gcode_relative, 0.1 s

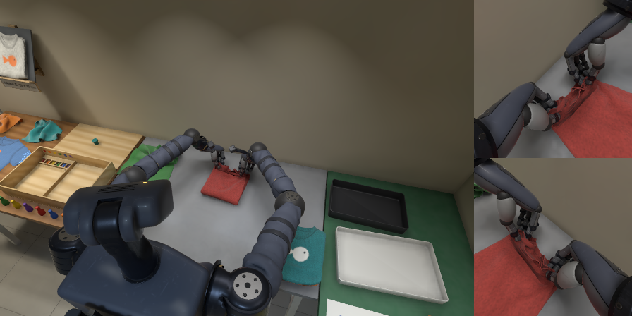R 695 -41 43, -25 20 -95, 94 29 -19, 2, tips 16 39 124, 21 57 126, 4 56 125, -13 50 121, -28 52 109. L 706 69 43, -25 -21 -94, -88 46 13, 0, tips 16 -39 124, 21 -54 126, 4 -54 125, -12 -48 121, -28 -50 110. Base. Camera -121 -270 1020, 66 20 -72, 27 -96 -2

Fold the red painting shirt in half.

T1 G91 G1 X0.4 Y0.4 Z-0.5 A0.0 B0.0 C0.0 S0.0
T2 G91 G1 X-0.2 Y0.0 Z-1.2
